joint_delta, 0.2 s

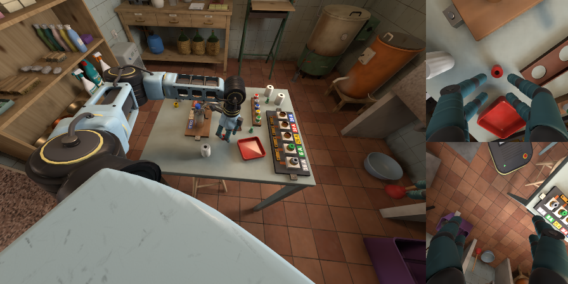R joints 112 77 -90 117 104 -107 -25, 388 -321 254, 0 0 -100, 38 93 0, 112, tips 19 -66 131, 19 66 131, -19 66 131, -19 -66 131. L joints 73 52 -84 109 -102 86 57, 444 196 50, 0 0 -100, 100 0 0, 33, tips 19 24 131, 19 -24 131, -19 -24 131, -19 24 131. Torso joints 711. Base. Head 35 57. Camera 111 39 548, 44 31 -84, 57 -82 0

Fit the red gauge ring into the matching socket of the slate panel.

L483495490490482480498499t500500500i500500500m500500500r500500500 B500500500
